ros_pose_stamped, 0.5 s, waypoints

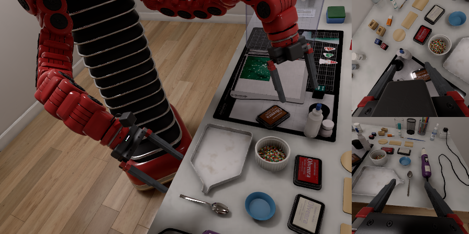R 746 24 135, 54 54 -65, 72 -70 1, 80. L 679 419 146, 42 10 -90, -7 -99 -14, 80. Camera 1073 23 646, -68 10 -72, 34 92 -19
right_pose: {position: {x: 0.7459, y: 0.0236, z: 0.1351}, orientation: {x: -0.836, y: -0.353, z: -0.388, w: 0.161}}
right_gripper: {position: 0.0800}
left_pose: {position: {x: 0.6793, y: 0.4187, z: 0.1457}, orientation: {x: -0.974, y: 0.050, z: -0.214, w: 0.062}}
left_gripper: {position: 0.0800}

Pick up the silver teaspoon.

right_pose: {position: {x: 0.7458, y: 0.0236, z: 0.1355}, orientation: {x: -0.836, y: -0.353, z: -0.388, w: 0.161}}
left_pose: {position: {x: 0.7174, y: 0.3464, z: 0.1861}, orientation: {x: -0.911, y: 0.041, z: -0.411, w: -0.018}}
